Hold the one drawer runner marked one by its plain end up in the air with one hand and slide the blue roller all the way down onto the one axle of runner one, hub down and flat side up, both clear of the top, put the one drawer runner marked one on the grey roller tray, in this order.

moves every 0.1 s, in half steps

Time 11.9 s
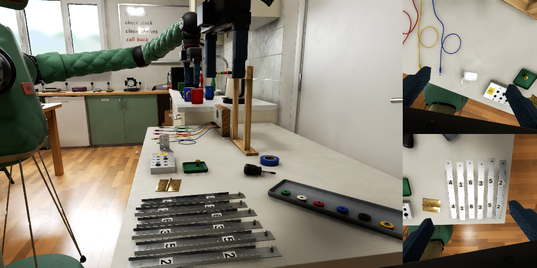C513 R507502373500600500535500406110e400450304 L486509506500600500535500406110e412475607

R496496502500500500460 L496498502
R507504501500500500460
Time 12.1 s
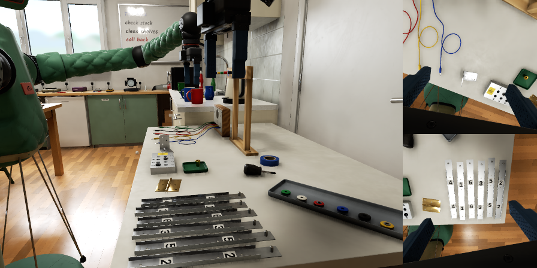C513 R507502373500600500535500406110e400450304 L486509506500600500535500406110e412475607

R528516501500502500460 L499496501
R552532502500504500460 L499496501
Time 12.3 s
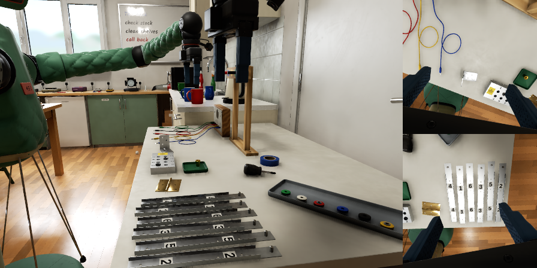C513 R511504373500600500534500406073e402448306 L486509506500600500535500406110e412475607

R571544502500504500460
R584552503499506499469
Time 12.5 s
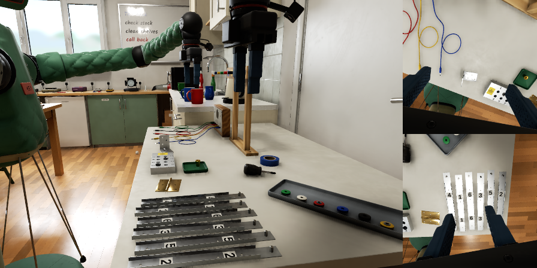C513 R518509373499600500533500406045e407445311 L486509506500600500535500406110e412475607

R588556504500506497500
R587554503501504499500
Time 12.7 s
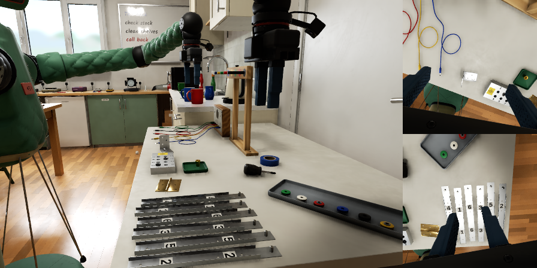C513 R530517374499600500531500405035e415442317 L487509506500600500535500406110e412475607

R588554501501506499500
R589554503500506497500
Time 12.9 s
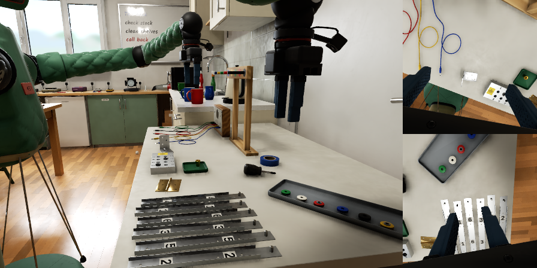C513 R541523374499600500528501404035e423441324 L486509506500600500535500406110e412474607

R587554503500506497500
R584556503500506497500
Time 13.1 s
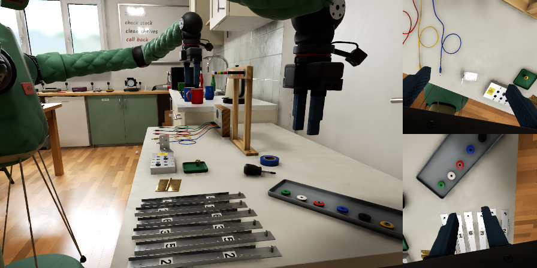C513 R551530374499600500526501403035e432442331 L486509506500600500535500406110e412474607

R582560502500504497500
R574570502500504497500
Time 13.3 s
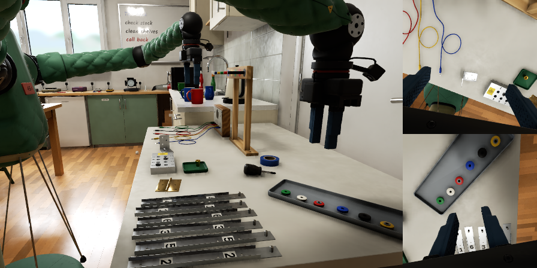C513 R560537375499600500525500403035e439445338 L486509506500600500535500406110e412474607

R565580503500506497500
R551588500
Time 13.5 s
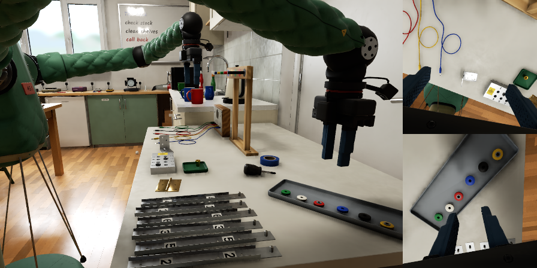C513 R567547375499600500523500403035e446450344 L486509506500600500535500406110e412474607

R537590501500504497500
R524576500
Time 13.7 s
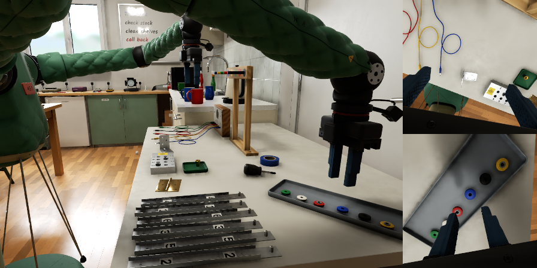C513 R570557375500600500522500402035e452456348 L487509506500600500535500406110e412474607

R516554501499502499500
R507528501
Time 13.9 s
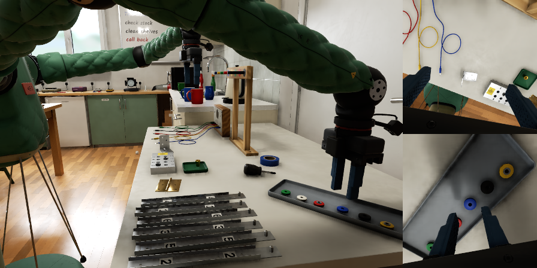C513 R572563375499600500521500402035e454460351 L486509506500600500535500406110e411474607

R501506501
R497496500
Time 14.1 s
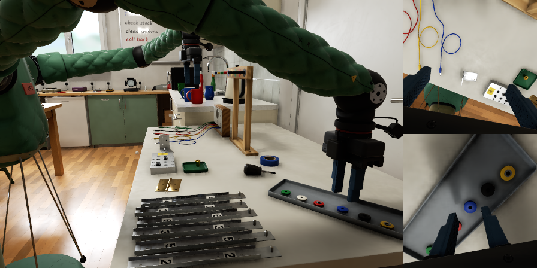C513 R573564375500600500521500402035e455460351 L486509506500600500535500406110e411474607

hold
hold
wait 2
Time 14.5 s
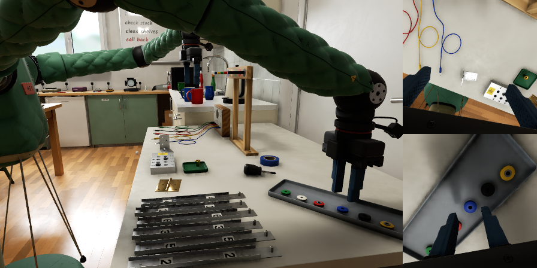C513 R573564375500600500521500402035e455461351 L486509506500600500535500406110e411474607

R494490500
hold
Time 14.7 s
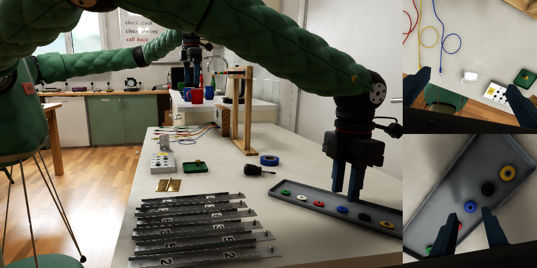C513 R572563375500600500521500402035e455460351 L486509506500600500535500406110e412474607

R494492500
hold
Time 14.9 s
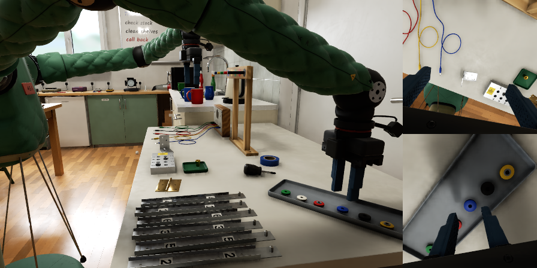C513 R572563375500600500521500402035e455460351 L486509506500600500535500406110e412474607

hold
R497498500500500500495
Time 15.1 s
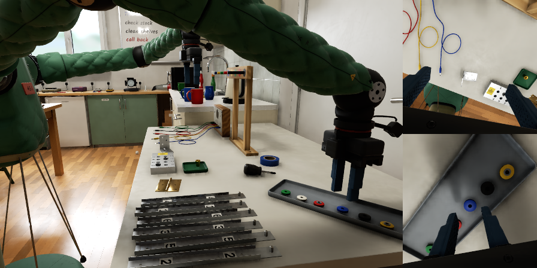C513 R572563375500600500521500402035e455460351 L486509506500600500535500406110e412474607

R497510500
R500524500
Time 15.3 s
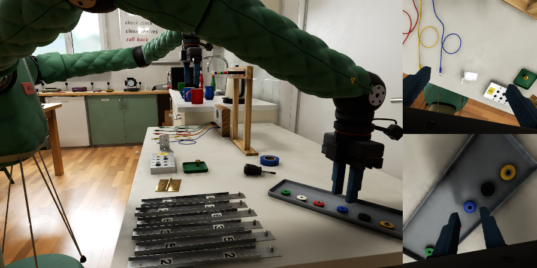C513 R572565375500600500521500402030e455461351 L486509506500600500535500406110e412474607

R499526501
R497522500
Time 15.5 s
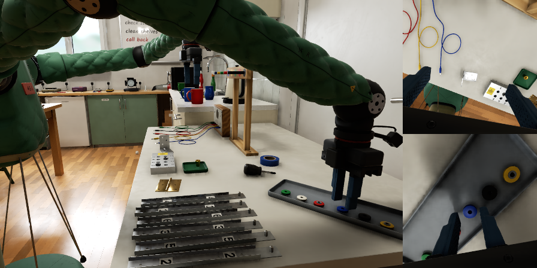C513 R572569375500600500521500402030e456463352 L486509506500600500535500406110e412474607

R497514500e518522525
R497512500e521522527
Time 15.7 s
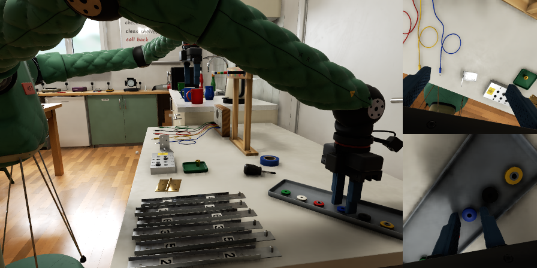C513 R573571375500600500521500402030e457463352 L486509506500600500535500406110e412474607

R496504502e522522526
hold
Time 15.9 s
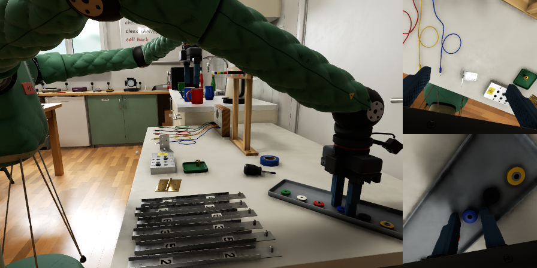C513 R572572375500600500521500402030e457463353 L486509506500600500535500406110e411474607

hold
R497496500501500499490
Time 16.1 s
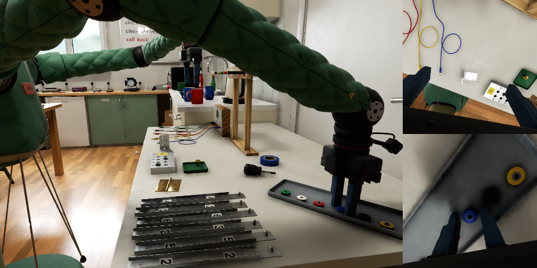C513 R572572375500600500521500402030e457463353 L486509506500600500535500406110e412474607

hold
hold
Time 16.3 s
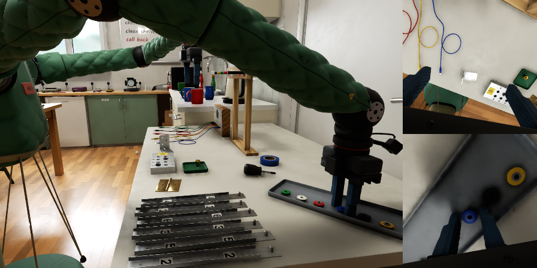C513 R573572375500600501521500402021e457464353 L486509506500600500535500406110e412474607

hold
hold
hold
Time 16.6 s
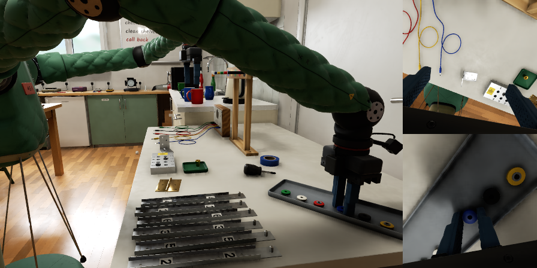C513 R573572375500600500521500402022e457464353 L486509506500600500535500406110e411474607

R496472502
R490450505
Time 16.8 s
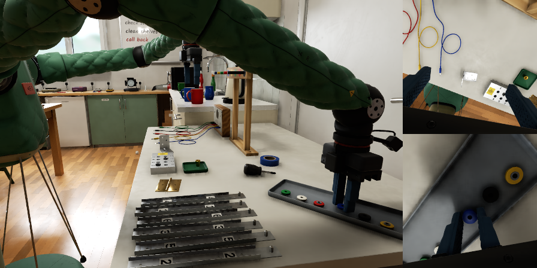C513 R572569375500600500521500402022e456463352 L487509506500600500535500406110e411474607

R466444523500502500500
R440456543
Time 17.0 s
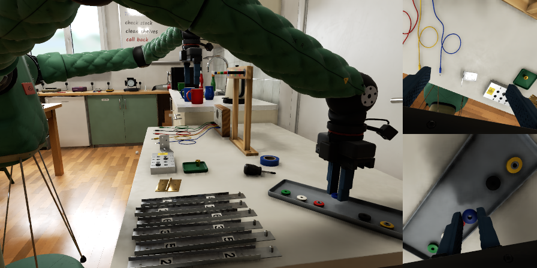C513 R568564378500600501520501402022e454459350 L486509506500600500535500406110e411474607

R422466556499502501500
R414476562499502501500
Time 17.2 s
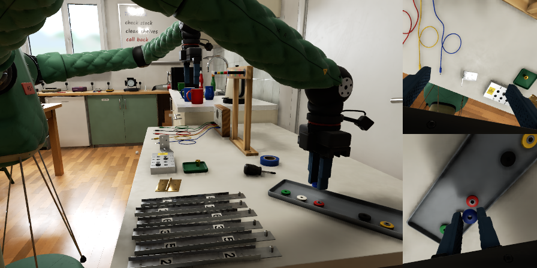C513 R559561385500600500520500402022e450453347 L486509506500600500535500406110e411474607

R414484565500502500500e483468495
R412488564
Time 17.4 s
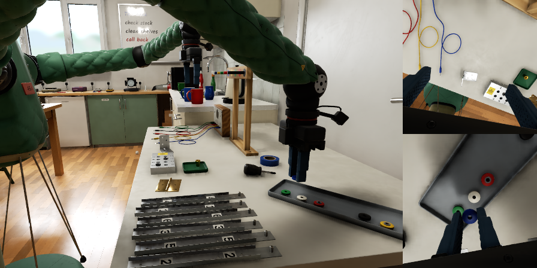C513 R550560392501600500519500402022e446448344 L486509506500600500535500406110e411474607

R411492565499502501500
R412496564
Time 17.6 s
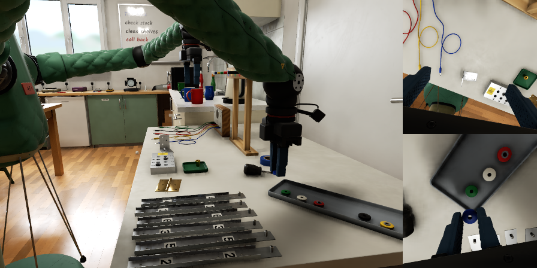C513 R540559398501600499519499402022e443444342 L486509506500600500535500406110e412474607

R410500567501502501500
R410506564501502501500
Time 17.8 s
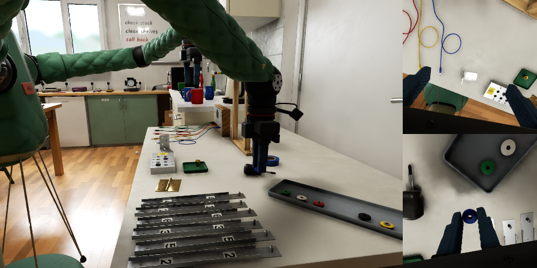C513 R531560405501600500518500402022e440441341 L486509506500600500535500406110e412474607

R410510564
R411514565500502500500e510482525
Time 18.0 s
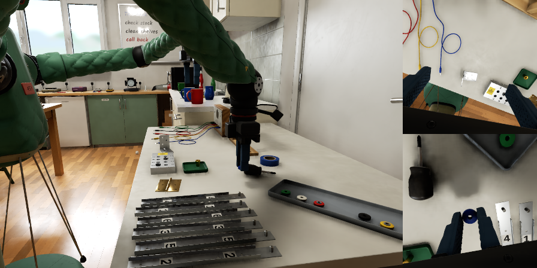C513 R521562412501600500517500402022e439438342 L486509506500600500535500406110e412474607

R415516561e513482531
R423518555501502501500
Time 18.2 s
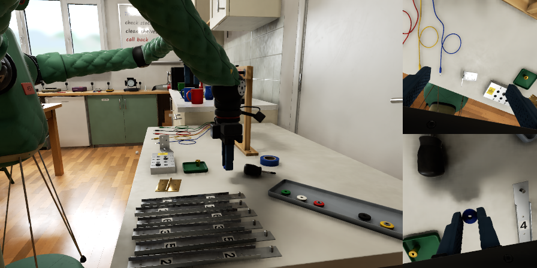C513 R512564418501600500517500401022e438435344 L486509506500600500535500406110e412474606

R445526539
R470532521
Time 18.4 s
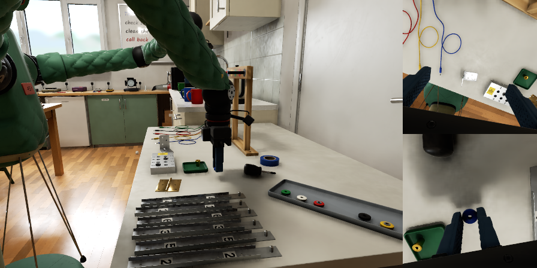C513 R507567422500600500516500401022e439434346 L486509506500600500535500406110e412474606

R488532508
R494526503
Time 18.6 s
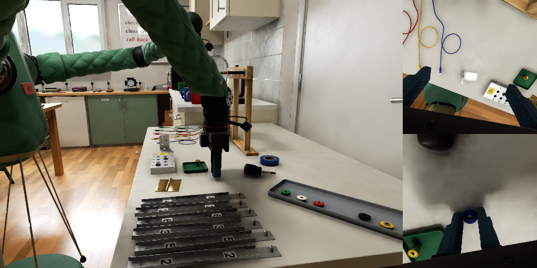C513 R506571422500600500516500401022e441435347 L486509506500600500535500406110e412474606

R496512502
L496496502
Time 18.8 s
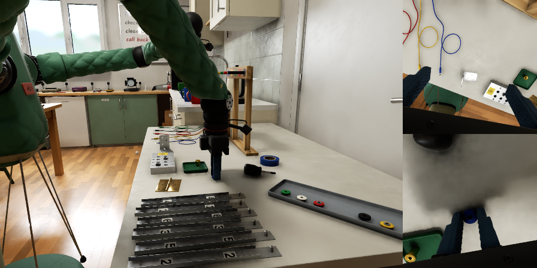C513 R506573422500600500516500401022e442436347 L487509506500600500535500406110e412474606

hold
hold
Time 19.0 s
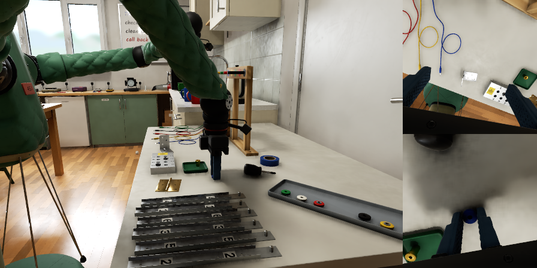C513 R506572422500600501516501401022e442436347 L486509506500600500535500406110e412474606

R500496500499500499512
hold
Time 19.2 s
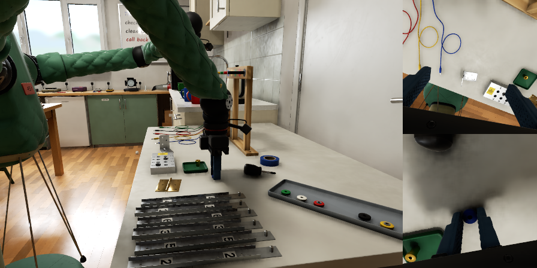C513 R507572422500600500516500401022e442436348 L486509506500600500535500406110e412474606

hold
R496496502
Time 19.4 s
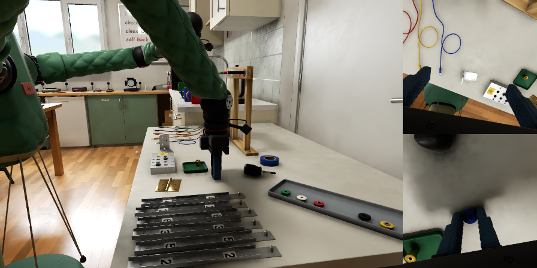C513 R507573422500600500516500401022e442436348 L486509506500600500535500406110e412474606

hold
hold
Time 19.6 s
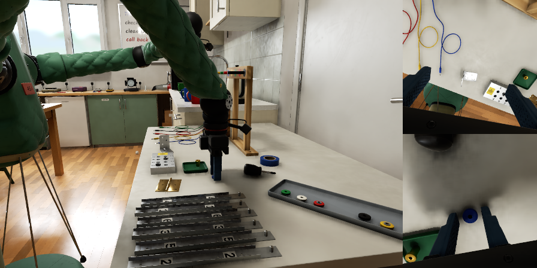C513 R506572422501600500516500401034e442436348 L486509506500600500535500406110e412474606

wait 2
R497494500 L496496499500500500460
R497482500 L489494482500498500460
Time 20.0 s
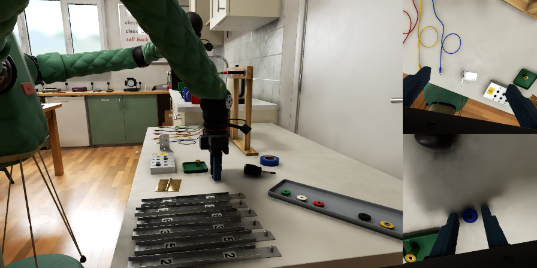C513 R506572422501600500516500401034e442436348 L486509506500600500535500406110e412474606

R497470500 L481492458500498500460
R494460495 L471492431500496500500
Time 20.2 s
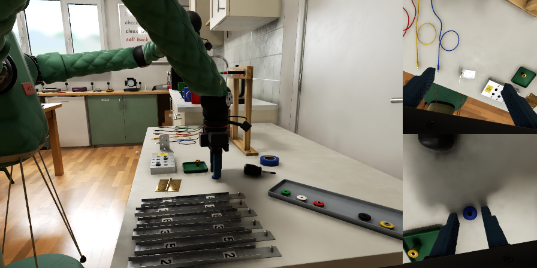C513 R506570422501600500516500401034e440435347 L485508502500600500536500407088e413474604

R488454486 L466494412500494500460
R473462470 L477504403500494500465
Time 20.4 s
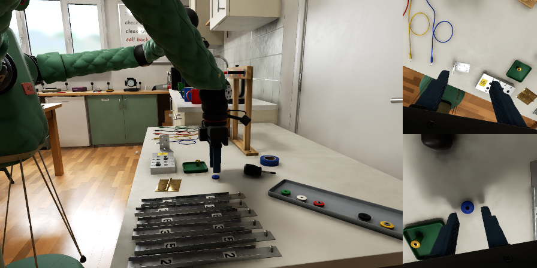C513 R505565421501600500516500401034e437433344 L482508492500600500538500408050e416473598

R458476454 L494518403499494499500
R452484446 L508534405499494499500
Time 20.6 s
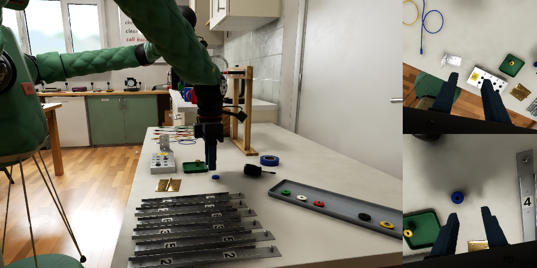C513 R501563416501600500516500401034e432433338 L481510481500600500540500408035e421473590

R452486443e461508454 L518540411500494500500
R452490443499500501500 L527546417500494500500
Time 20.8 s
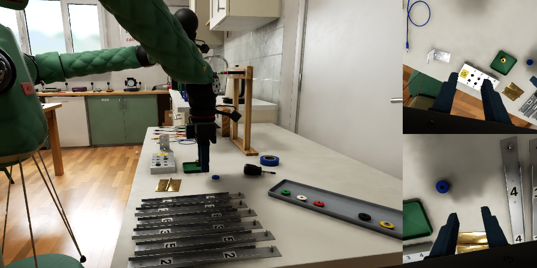C513 R497561410501600500516500401034e426433332 L484514471500600500542500409035e425475582

R448492442 L533552416499494499500
R448494442 L536556419499494499500
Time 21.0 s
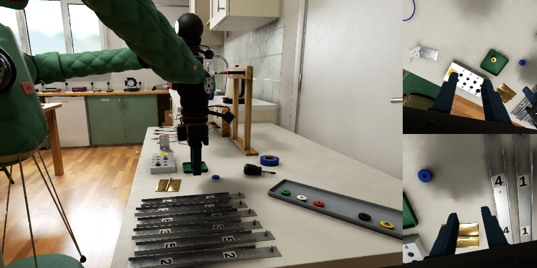C513 R491561403500600500516500401034e420434325 L488521462499600500545500410035e428478573

R449496443 L537554423499494499500
R449500443e454514461 L537552426499494499500
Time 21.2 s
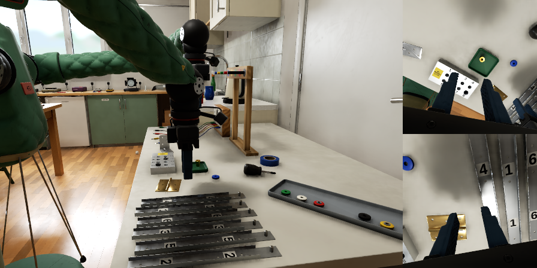C513 R486561397500600500516500401034e413436319 L492527453499600500547500412035e431481564

R449504443e455510467 L539556425499494499500
R451506444e456506471 L539558427500496497500
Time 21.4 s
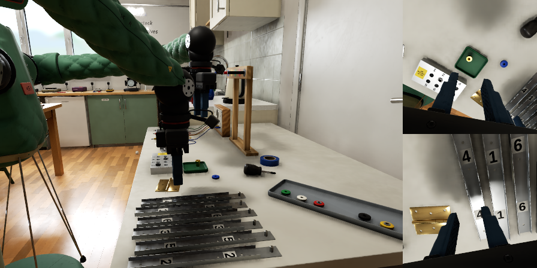C513 R481562390500600500516500401034e406436314 L497533445499600500549500413035e433484555

R451506444e459500476 L535564429501496499500
R454506450e465494485 L529572435500494497500
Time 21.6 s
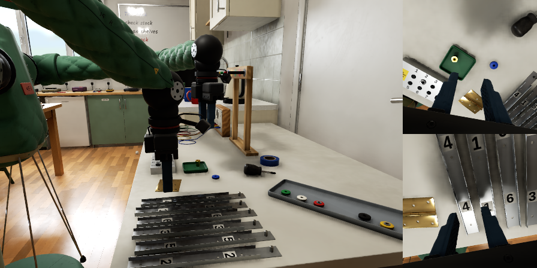C513 R476563384500600500516500401034e400435312 L501540436499600500550501413035e435488545

R463506458 L523578442499494499500
R469504469 L515584451499494499500
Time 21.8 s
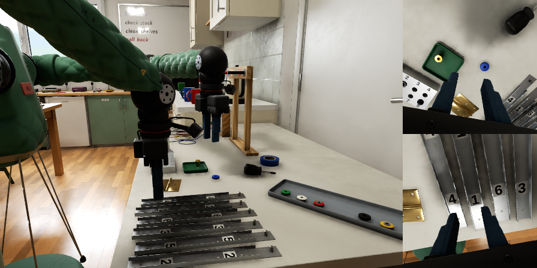C513 R472564379500600500516500401034e396433311 L504549430499600500552500415035e435493537

R479500478 L509580460
R488498489 L507566471500496497500
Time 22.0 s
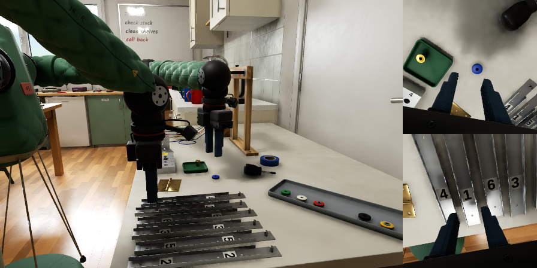C513 R470565376500600500516500401034e393431310 L505558425499600500554500416035e436497532

L503544481
L500520492
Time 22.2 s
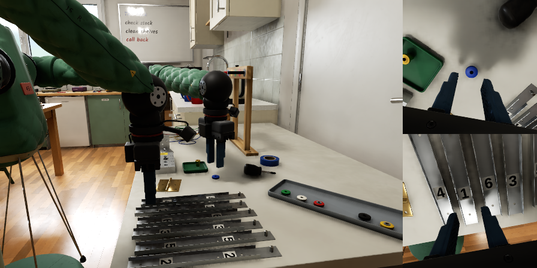C513 R469565376500600500516500401034e393431311 L506564423500600500555500416035e435500528

hold
hold
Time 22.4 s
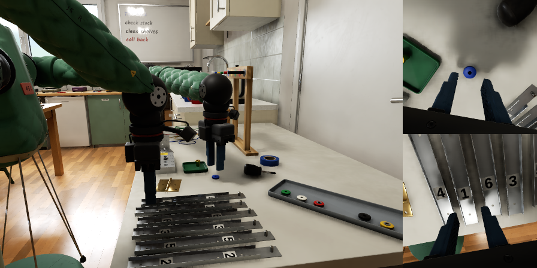C513 R469565376500600500516500401034e393431310 L506565422500600500555500416035e435501528

hold
hold
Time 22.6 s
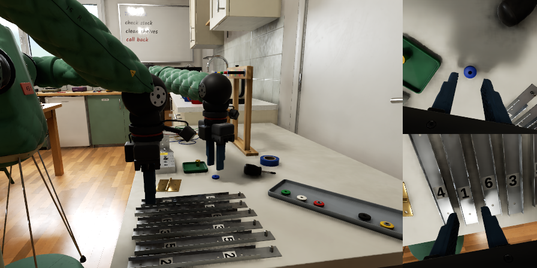C513 R469565376500600500516500401034e393431310 L506565422500600500555500416035e435501528

R499498501
R500498503 L496494504
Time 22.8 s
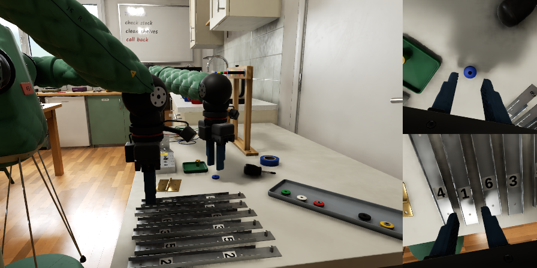C513 R469565376500600500516500401034e393431310 L506565422500600500555500416035e435501528

hold
hold
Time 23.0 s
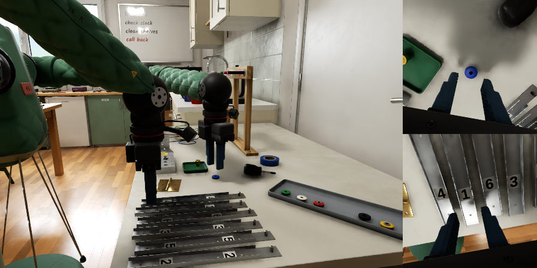C513 R470565376500600500516500401034e394431310 L506564423500600500555500416035e435500529

hold
R494510503500502500496 L499512499500500500496
